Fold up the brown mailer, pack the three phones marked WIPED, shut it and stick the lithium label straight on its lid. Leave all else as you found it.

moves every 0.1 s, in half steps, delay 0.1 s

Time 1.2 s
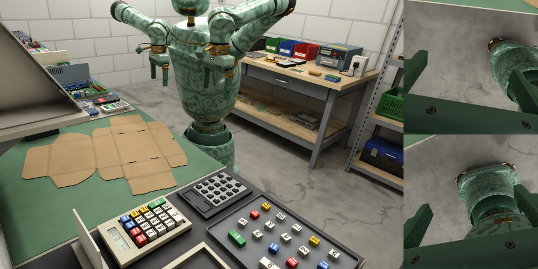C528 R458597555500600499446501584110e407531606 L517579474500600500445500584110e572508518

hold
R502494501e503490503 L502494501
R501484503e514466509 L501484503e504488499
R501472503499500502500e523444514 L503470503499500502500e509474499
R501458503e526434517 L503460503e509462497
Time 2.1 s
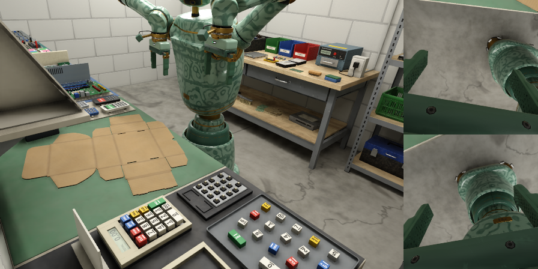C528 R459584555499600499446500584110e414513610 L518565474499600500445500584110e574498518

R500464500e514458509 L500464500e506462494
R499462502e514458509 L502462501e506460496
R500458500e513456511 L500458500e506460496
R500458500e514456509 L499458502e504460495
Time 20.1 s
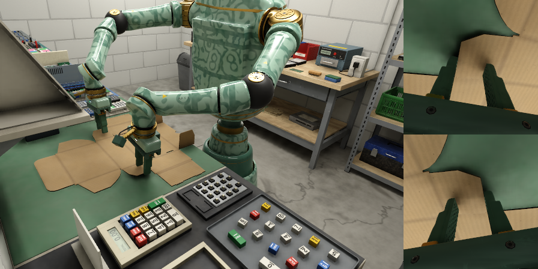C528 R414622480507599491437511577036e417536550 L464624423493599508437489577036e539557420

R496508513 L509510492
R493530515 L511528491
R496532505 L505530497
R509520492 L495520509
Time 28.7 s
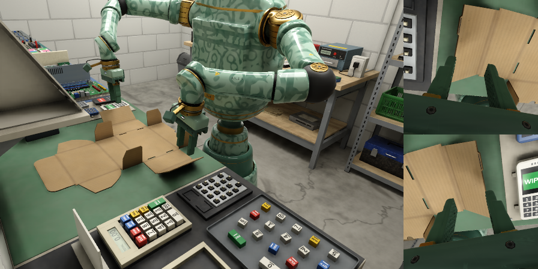C528 R420606510508599491437512577040e412522582 L495607425492599509436488576040e571547410

hold
hold
R532498511502500501500 L478498527498528506500
R563498519503500503500 L456498550495556509500
R577498522503500503500 L448498561494568511500
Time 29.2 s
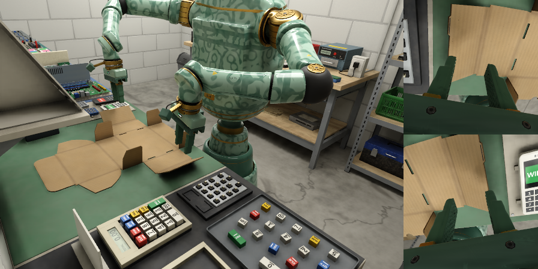C528 R425605512507599492437511577040e412521582 L492607429491599510447487584040e569548410

R577500522503500503460 L451498559494566511536
R577500522505500504500 L450498561494566511500
R576498519505498504500 L451498559494566511500
R576500519506498502500 L451498559496566511500
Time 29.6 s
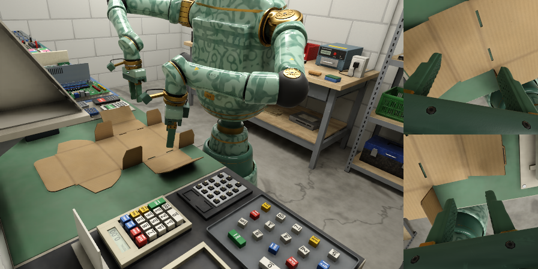C528 R441605516504600494437507577040e412520580 L481607442489599510496489599076e557552412

R578502520506500502500 L450500561496566511500
R575510515505500504500e504496438 L451506559494566511500
R573518508505500504500 L453514558494568513500
R563534494504500501500 L459530552496568513500
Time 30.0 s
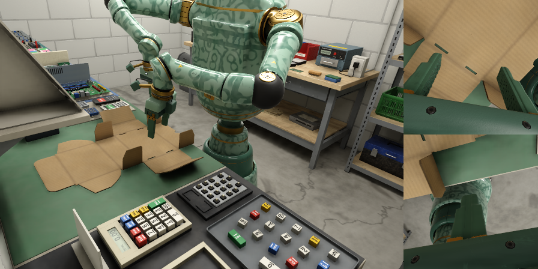C528 R458607519501600498436502577000e413519569 L470608454487598513545494589076e544556417

R551550481502500501500 L466548544496562511500
R539558471 L474568533497540508500e480552540
R530558468 L482576523499520504500e492554537
R518536479 L492560512
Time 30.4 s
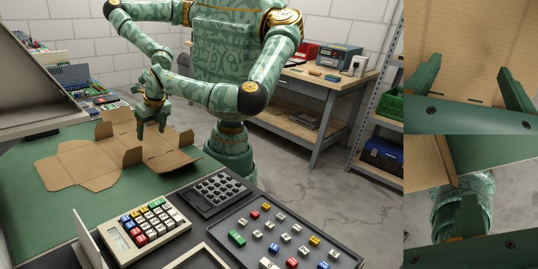C528 R467617516500600500436500577000e416527552 L463618462487598516574499567076e537564425

L499536504
L503520499
R499500502500500500500 L503516499
hold
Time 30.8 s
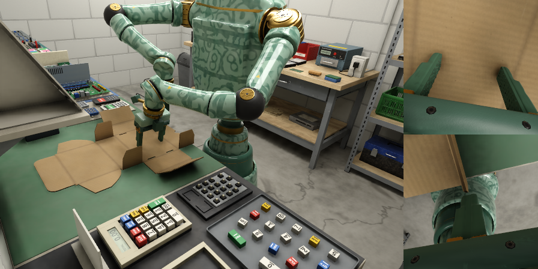C528 R469621513500600499436501577000e417531549 L462627464486598516576500565076e537570429

R498500499 L503512499
hold
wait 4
R499500497
hold
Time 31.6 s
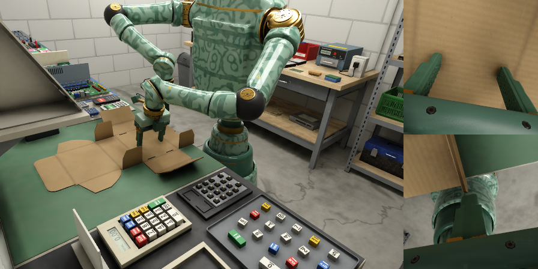C528 R469621513500600500436500577000e417531549 L462627464486598516576500565076e537570429

hold
hold
R491500495 L503518499
R485496489 L503522499
R482482485
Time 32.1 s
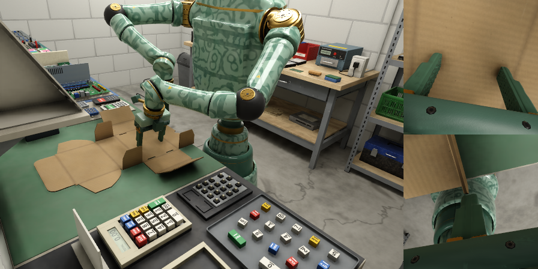C528 R469621512500600500436500577000e417531549 L462627464486598516576500565076e537570429

R482466484
R475458479
R467456472
R457462464
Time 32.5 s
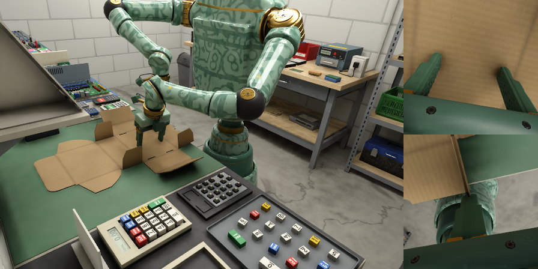C528 R465615510501600500436500577000e416525550 L462627464486598516576500565076e537570429

R451470458
R446482454
R444492454
R445506456
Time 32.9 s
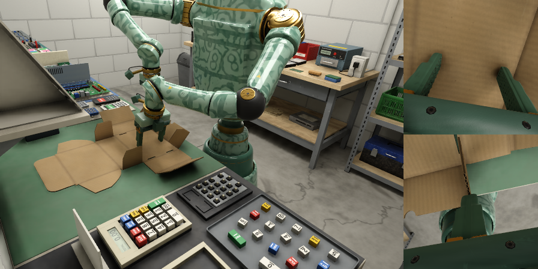C528 R457607502501600500436501577000e416519552 L462627464486598516576500565076e537570429

R446512454
R439496450
R431474443
R426476437
